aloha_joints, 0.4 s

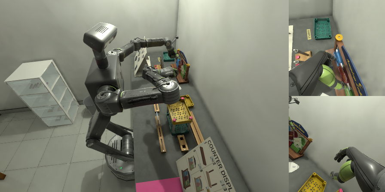R joints 100 11 -102 123 23 -90 105, 458 82 285, 53 14 -84, 81 22 55, 39, tips 15 20 124, 23 74 125, 7 74 125, -10 40 66, -21 39 59. L joints 80 59 -84 55 77 -60 108, 625 534 166, 53 -43 -73, 1 -86 51, 57, tips 15 2 125, 15 -96 126, 6 -43 74, -10 -40 66, -22 -39 59. Torso joints 454. Base. Camera 229 -743 925, 1 72 -69, 99 -9 -8
[1.400, 1.033, -1.464, 0.968, 1.352, -1.041, 1.879, 0.59, 0.015, 0.002, 0.125, 0.015, -0.096, 0.126, 0.006, -0.043, 0.074, -0.010, -0.040, 0.066, -0.022, -0.039, 0.059, 1.741, 0.191, -1.784, 2.138, 0.398, -1.567, 1.824, 0.41, 0.015, 0.020, 0.124, 0.023, 0.074, 0.125, 0.007, 0.074, 0.125, -0.010, 0.040, 0.066, -0.021, 0.039, 0.059, 0.454, 0.000, 0.000, 0.000]

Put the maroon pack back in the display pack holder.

[1.392, 0.980, -1.485, 0.933, 1.293, -1.038, 1.957, 0.57, 0.015, 0.001, 0.125, 0.015, -0.094, 0.125, 0.006, -0.044, 0.075, -0.010, -0.040, 0.066, -0.021, -0.039, 0.059, 1.741, 0.191, -1.784, 2.139, 0.398, -1.568, 1.824, 0.41, 0.015, 0.020, 0.124, 0.023, 0.074, 0.125, 0.007, 0.074, 0.125, -0.010, 0.040, 0.065, -0.021, 0.039, 0.059, 0.454, 0.000, 0.000, 0.000]
